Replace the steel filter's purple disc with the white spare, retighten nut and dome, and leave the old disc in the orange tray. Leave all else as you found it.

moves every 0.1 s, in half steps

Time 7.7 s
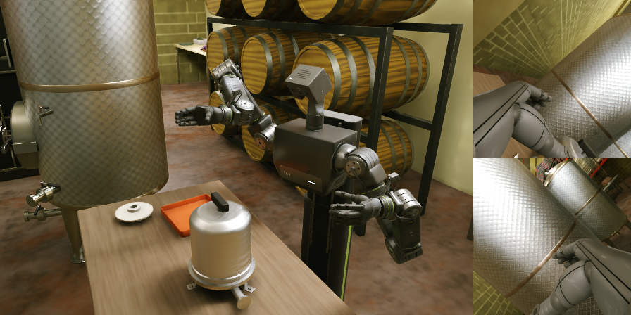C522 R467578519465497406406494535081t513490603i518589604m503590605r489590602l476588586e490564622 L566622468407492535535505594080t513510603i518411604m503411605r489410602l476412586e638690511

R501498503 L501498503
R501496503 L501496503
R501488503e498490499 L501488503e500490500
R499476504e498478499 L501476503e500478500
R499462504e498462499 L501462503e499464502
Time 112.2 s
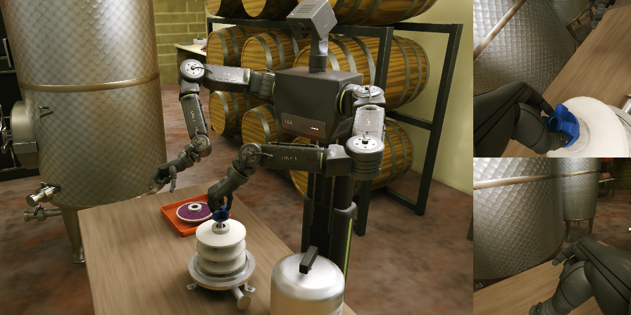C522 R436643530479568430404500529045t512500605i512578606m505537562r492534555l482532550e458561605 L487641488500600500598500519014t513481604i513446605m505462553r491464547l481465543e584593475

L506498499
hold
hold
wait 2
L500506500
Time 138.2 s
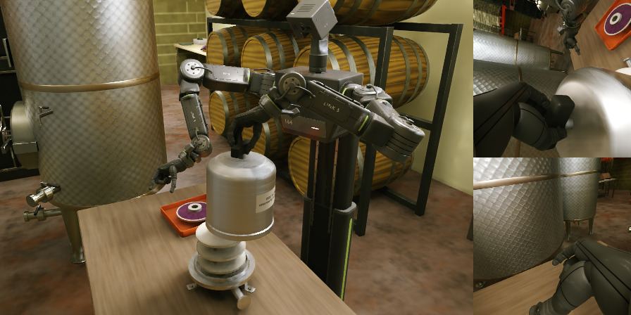C522 R436643530479568430404500529045t512500605i512578606m505537562r492534555l482532550e458561604 L502587476472585455585500448016t515475604i517447605m504447605r490448602l477450591e599578469

L416496580499504502500e409482516
L430494566e428470516
L452492549
L475494529
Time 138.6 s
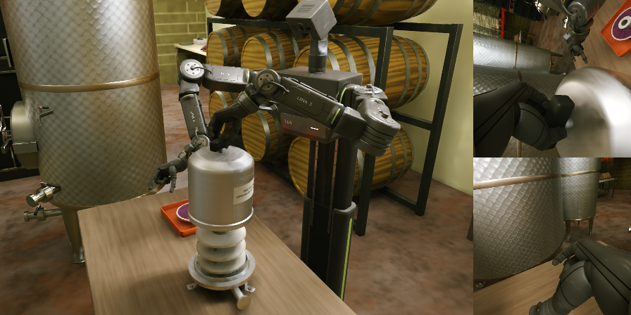C522 R436643530479568430404500529045t512500605i512578606m505537562r492534555l482532550e458561605 L489587487472585455584500446016t515475604i517447605m504447605r490448602l477450591e587575472

L491494516
hold
hold
Lt497469485i499520492
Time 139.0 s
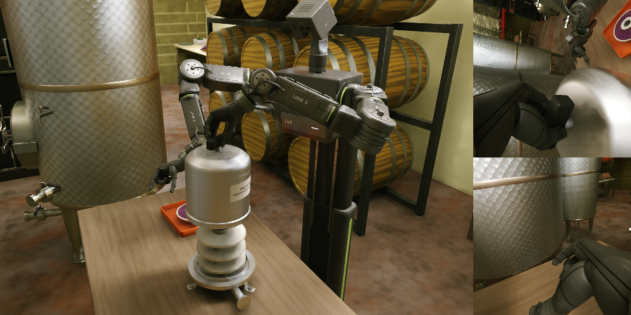C522 R436643530479568430404500529045t512500605i512578606m505537562r492534555l482532550e458561605 L488587488471585455584500446016t515475604i517447605m504447605r490448602l477450591e585574472

L503496502
hold
hold
L506494502
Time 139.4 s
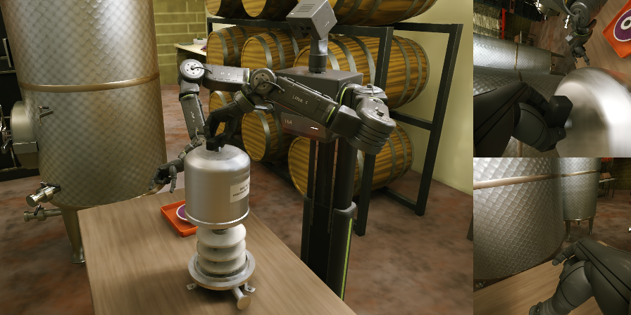C522 R436643530479568430404500529045t512500605i512578606m505537562r492534555l482532550e458561605 L487587488471585455584500446016t513475604i514447605m504447605r490448602l477450591e585574472

Lt498469485i503521491m500510496
L506494502
hold
Li493514494m500508496r500505498
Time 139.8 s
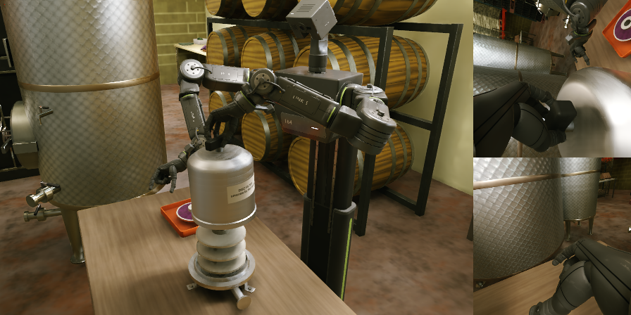C522 R436643530479568430404500529045t512500605i512578606m505537562r492534555l482532550e458561605 L488587488471585455584500446015t510479605i525453604m504448605r490446603l477450591e585574472

Lt502466485i493507497m500507497r500506498
L505494503500500500500t504467486m500506497
L503498502i497511496
L505502503t503469486i498515494m501509497
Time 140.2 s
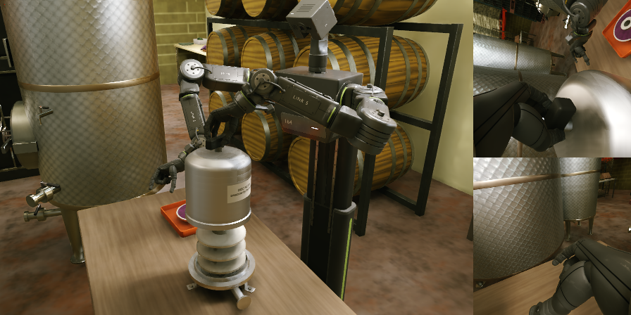C522 R436643530479568430404500529045t512500605i512578606m505537562r492534555l482532550e458561605 L488587488471585455584500446016t512476604i519447605m503447605r490446602l477450591e585574472

L504508505499500504500t501469485i498518492m501510496
L504516505500500507500
L502524504499500509500
L501530503500500510500
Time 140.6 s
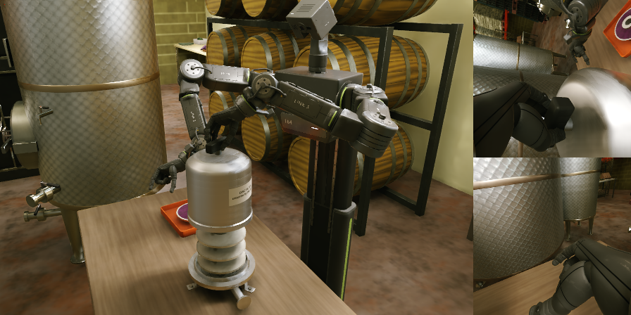C522 R436643530479568430404500529045t512500605i512578606m505537562r492534555l482532550e458561605 L488590488469584455584503446016t512476604i519448605m504447605r490446602l477450591e587577472

L501534503499500512500t502468485
L501534506499500512500
L502528504499500509500
L504520505500500507500
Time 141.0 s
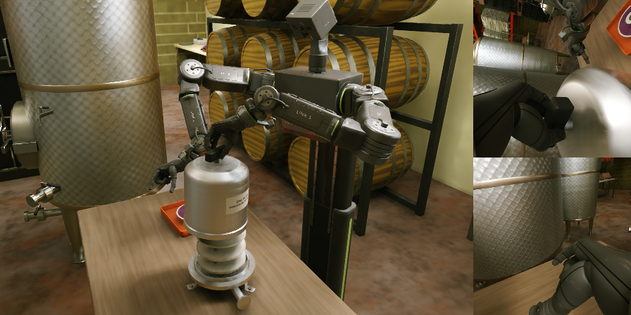C522 R436643530479568430404500529045t512500605i512578606m505537562r492534555l482532550e458561605 L487596488464582455584507446016t512476604i519448605m504447605r490446602l477450591e589582471

L504510505
L504504505
hold
L503496502499500502500
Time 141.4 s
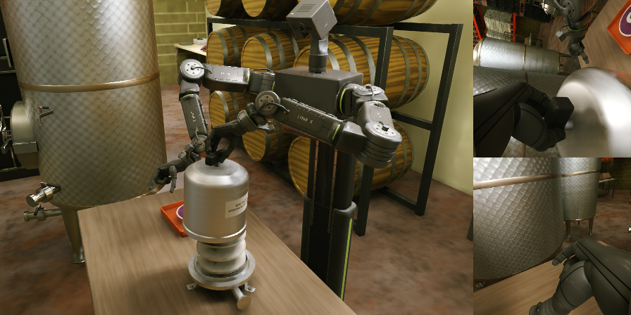C522 R436643530479568430404500529045t512500605i512578606m505537562r492534555l482532550e458561605 L487598489463581455584509446016t512476604i519448605m504447605r490446602l477450591e590583471

L503494502
hold
hold
L505498503500500500500t503468484i498519492
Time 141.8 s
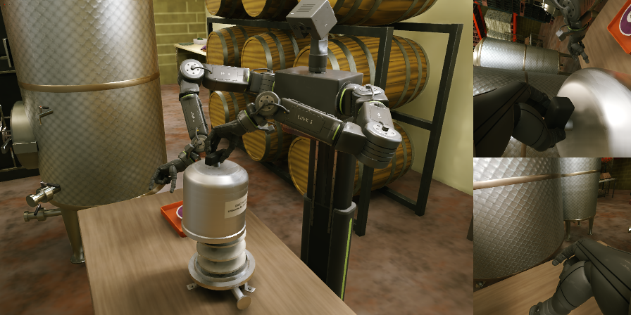C522 R436643530479568430404500529045t512500605i512578606m505537562r492534555l482532550e458561605 L487598488462581455584509446016t512476604i519448605m504447605r490446602l477450591e590583471

L505502503501500498500
L506508502502500494500
L507512500503500492500
L507514500503500492500
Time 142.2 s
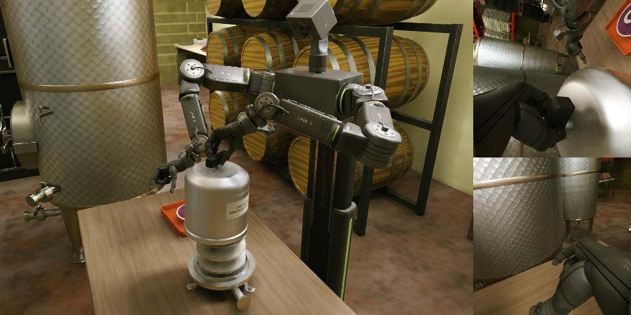C522 R436643530479568430404500529045t512500605i512578606m505537562r492534555l482532550e458561605 L487600488464582456584507446016t513476604i521448605m504447605r490446602l477450591e590584471

L506510502503500492500
hold
L503500502
hold
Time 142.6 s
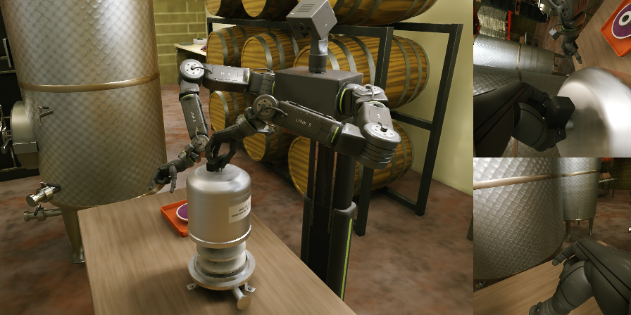C522 R436643530479568430404500529045t512500605i512578606m505537562r492534555l482532550e458561605 L487602488467584457584505446016t513476604i521448605m504447605r490446602l477450591e589584472

hold
L505494503
hold
Lt503468485i496519491
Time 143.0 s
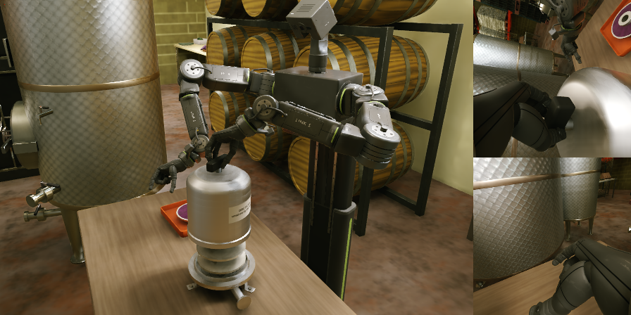C522 R436643530479568430404500529045t512500605i512578606m505537562r492534555l482532550e458561605 L487603488467584457584505446016t513476604i521448605m504447605r490446602l477450591e589584472

hold
L505492503
hold
hold
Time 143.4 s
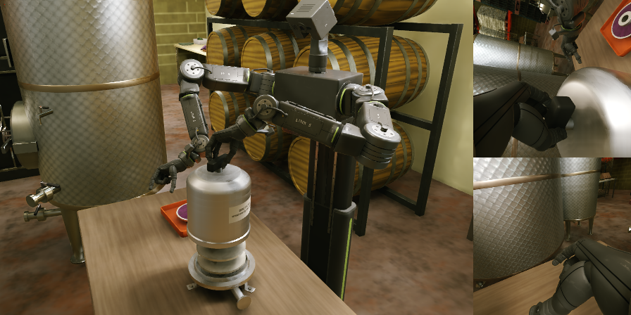C522 R436643530479568430404500529045t512500605i512578606m505537562r492534555l482532550e458561605 L488602488467584457584505446016t514476604i521448605m504447605r490447602l477450591e589584471

L502502504
L502512504499500497500
L502532504501500496500
L503550502501500496500
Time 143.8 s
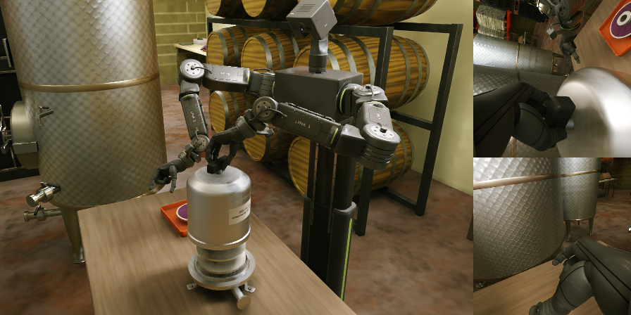C522 R436643530479568430404500529045t512500605i512578606m505537562r492534555l482532550e458561605 L487605488468585457584504446016t514476604i521448605m504447605r490447602l477450591e589585472

L503570502e503526502
L503580502501502498500e505532503
L503586502i495520491
L503584502
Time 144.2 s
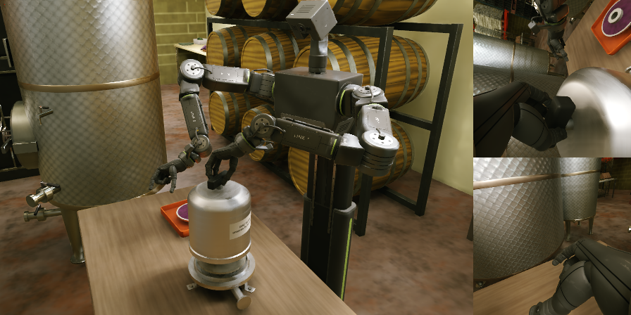C522 R436643530479568430404500529045t512500605i512578606m505537562r492534555l482532550e458561605 L487617488469585458584503446016t514476604i521448605m504447605r490447602l477450591e590590472

L503572502
L505554503
L504540505
L504532505
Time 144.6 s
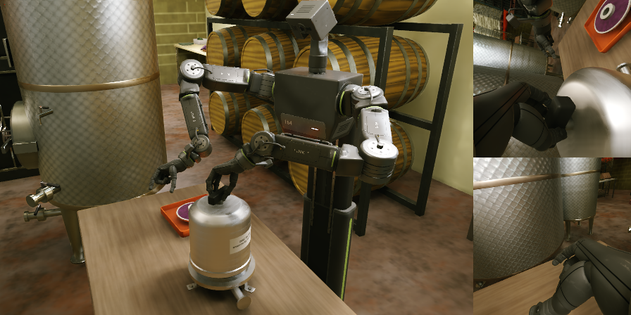C522 R436643530479568430404500529045t512500605i512578606m505537562r492534555l482532550e458561605 L487628488469585458584503446016t514476604i521448605m504447605r490447602l477450591e591596473

L504524505
L505516503500502500500
L503506502500510500500
L504500501500520500500
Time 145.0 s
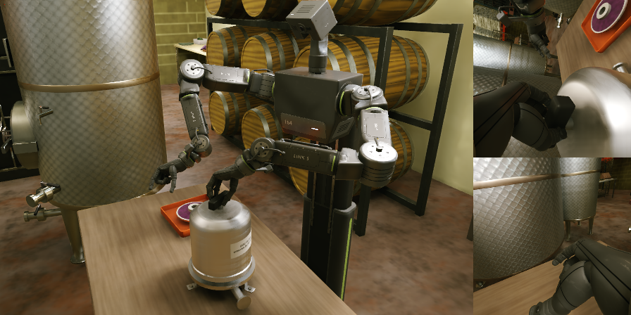C522 R436643530479568430404500529045t512500605i512578606m505537562r492534555l482532550e458561605 L487632488469585458583503444016t514476604i521448605m504447605r490447602l477450591e592597474

L506500499498532499500
L506500499500540500500
L507500497500546500500i496521490m500510495r501505498
L507498497500548500500
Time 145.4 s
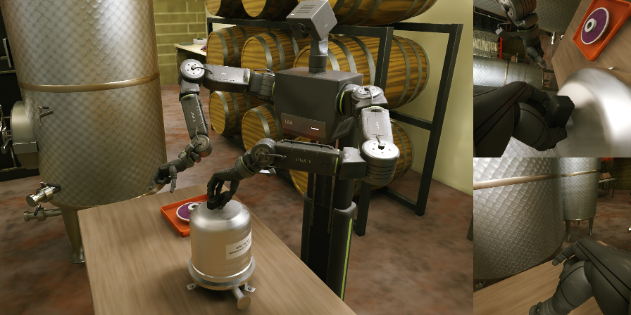C522 R436643530479568430404500529045t512500605i512578606m505537562r492534555l482532550e458561605 L487632488462585465571503429016t514476604i519447605m504447605r490447602l477450591e592596473

L504498498499544502500
L502500497501538503500t502475491i502515495m500508497r500503499
L501498498501526503500t500491498i502506499m501502499r499500500
Lt499501500i502500500m501499500r500498500
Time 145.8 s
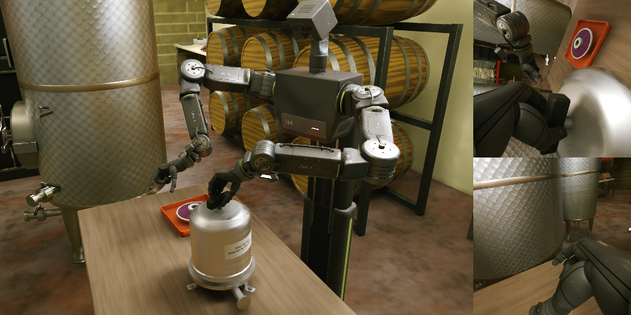C522 R436643530479568430404500529045t512500605i512578606m505537562r492534555l482532550e458561605 L488632488455585474554503416016t516475604i515445606m503447605r490449602l477450591e592596473

Lt498502500i501500499m501499500r500497500l500498500
Lt498503500i501500499m500498500r500497500l500497500
Lt498503500i500499500m500498500r500497500l500496500
L502500501t498506500i500495500m500494500r500494500l500492500
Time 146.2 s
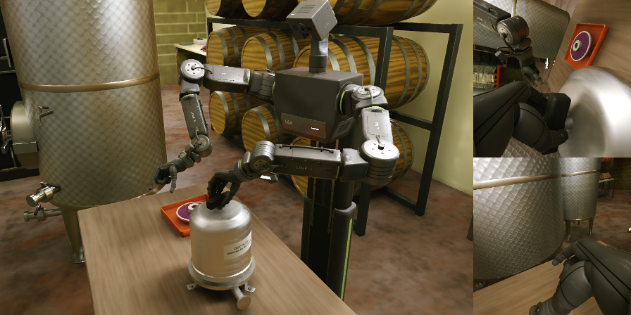C522 R436643530479568430404500529045t512500605i512578606m505537562r492534555l482532550e458562605 L487632488454585475552503414021t515479604i516444605m504445605r490445602l477447592e592596473

Lt498511500i501489500m500489500r500489500l499486500
Lr500489501l500488500
Lt499506500i502494500l501491500
Lt500501500r499497500l501495500
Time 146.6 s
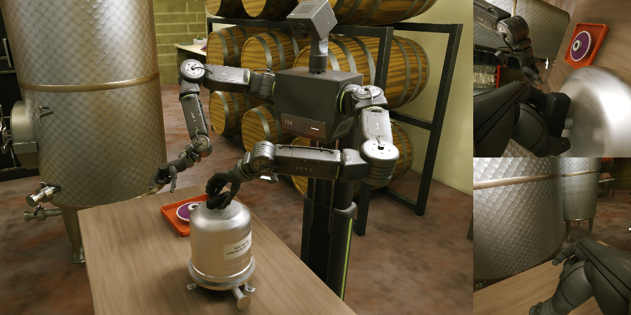C522 R436643530479568430404500529045t512500605i512578606m505537562r492534555l482532550e458561605 L487632488454585475551503414041t513488604i517434605m504434605r490434602l477434592e592596473

R502498501
Lt500501500i500498500m499498500r499498500l500497500
L496498502501500498500t500507500i500493500m499492500r500492500l500493500
L488496504501500496500t500513500i500487500m500487500r500487500l500489498
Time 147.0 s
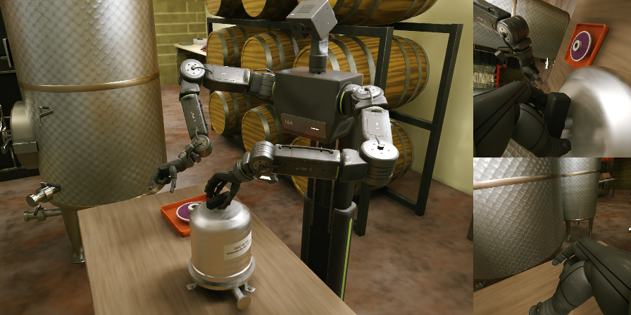C522 R436643530479568430404500529045t512500605i512578606m505537562r492534555l482532550e458561605 L487632488454585475552503414049t513491604i518430605m503430605r489429602l477426592e592596473

L479494505t500517500i500483500m500483500r500486500l500487496
L473492508499500494500r500489500l500491496
L471492507500500493500r500493500
L470490509e456482508
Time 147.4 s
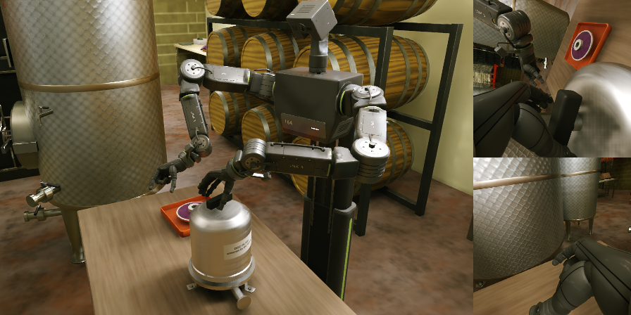C522 R436643530479568430404500529045t512500605i512578606m505537562r492534555l482532550e458561605 L483632489457587475552501414079t513506604i518415605m503415605r489415602l477417588e586595474

L474492506502500494500e460484509
L477492506501498496500e464488510
hold
L493496503
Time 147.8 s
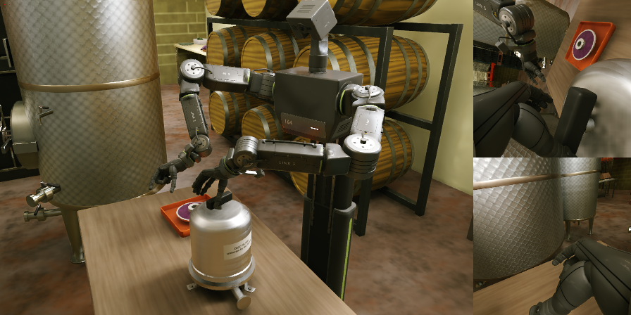C522 R436643530479568430404500529045t512500605i512578606m505537562r492534555l482532550e458561605 L479631489460588476552500415080t514508604i518415605m503415605r489415602l477417588e581593475

hold
Lt498498501
hold
Lt497497501
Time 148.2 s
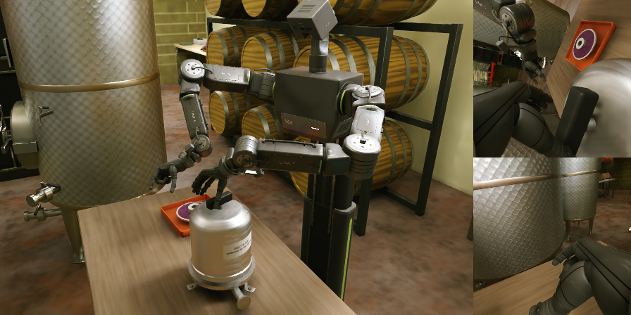C522 R436643530479568430404500529045t512500605i512578606m505537562r492534555l482532550e458561605 L479631489459588476552500415080t514510604i518415605m503415605r489415602l477417588e581593476

L495500504502494497500
L488498507506484492500t498495501
L477498509510472485500
L469498510512464482500t498495501
